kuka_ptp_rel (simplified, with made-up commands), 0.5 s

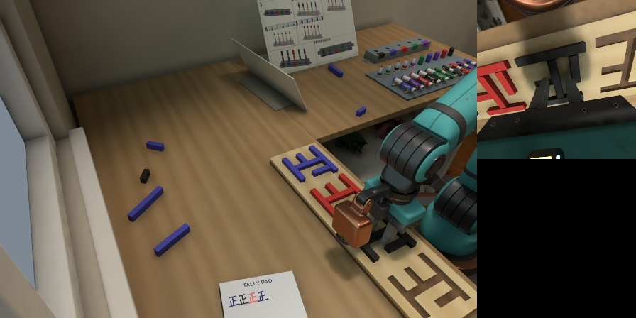R joints -75 -10 123 0 67 6, 181 448 35, 0 0 -100, -94 35 0, 30. Base. Camera 92 987 644, 51 -56 -66, -74 -67 -1

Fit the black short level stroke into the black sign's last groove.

PTP_REL {A1 4.45, A2 1.88, A3 -6.54, A4 0.10, A5 4.78, A6 5.82}
